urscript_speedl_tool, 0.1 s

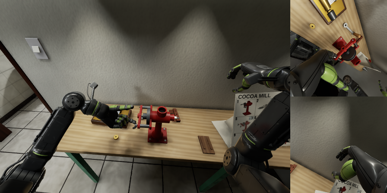R 365 256 397, 3 88 47, 6 -47 88, 46, tips 15 16 124, 24 77 126, 6 77 125, -10 40 66, -21 39 60. L -54 370 322, 100 -1 -7, -2 -99 -17, 73, tips 15 12 123, 15 -108 123, 6 -43 74, -10 -40 66, -22 -39 59. Base. Head 4 40. Camera 605, 0 64 77, 100 0 0

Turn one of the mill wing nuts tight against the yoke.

speedl(in_tool([0.001, 0.003, 0.004, 0.00, 0.00, 0.00]), a=5) # right
rq_move(134) # right
set_thumb([0.000, 0.000, 0.000]) # right
set_index([0.000, 0.000, 0.000]) # right
set_middle([0.000, 0.000, 0.000]) # right
set_ring([0.000, 0.000, 0.000]) # right
set_little([0.000, 0.000, 0.000]) # right
speedl(in_tool([-0.056, 0.020, 0.001, 0.00, 0.00, 0.00]), a=5) # left
rq_move(64) # left
set_thumb([0.000, 0.000, 0.000]) # left
set_index([0.000, 0.000, 0.000]) # left
set_middle([0.000, 0.000, 0.000]) # left
set_ring([0.000, 0.000, 0.000]) # left
set_little([0.000, 0.000, 0.000]) # left
set_base([0.000, 0.000, 0.00])
set_head([0.00, 0.00])
